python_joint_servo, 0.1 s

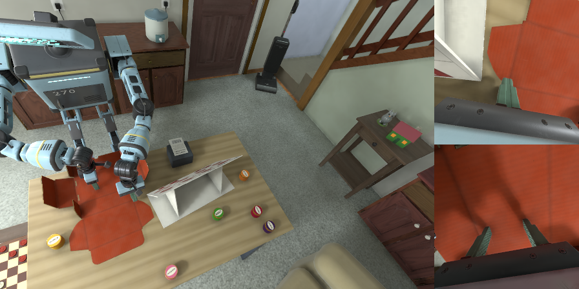R joints 98 13 -87 80 73 -86 -24, 525 -29 15, 0 1 -100, 100 1 0, 68. L joints 104 8 -83 42 70 -75 37, 698 120 41, 20 1 -98, 2 -100 0, 0. Torso joints 404. Base. Camera 1197 115 1075, -49 40 -78, 44 88 17
right.servo_j([1.718, 0.234, -1.511, 1.395, 1.268, -1.494, -0.421])
right.gripper.move(0.068)
left.servo_j([1.811, 0.132, -1.448, 0.736, 1.227, -1.303, 0.643])
left.gripper.move(0.000)
torso.move(0.404)
base.move(0.000, 0.000, 0.000)

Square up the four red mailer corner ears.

right.servo_j([1.704, 0.238, -1.525, 1.382, 1.251, -1.485, -0.414])
left.servo_j([1.813, 0.070, -1.439, 0.610, 1.236, -1.280, 0.561])
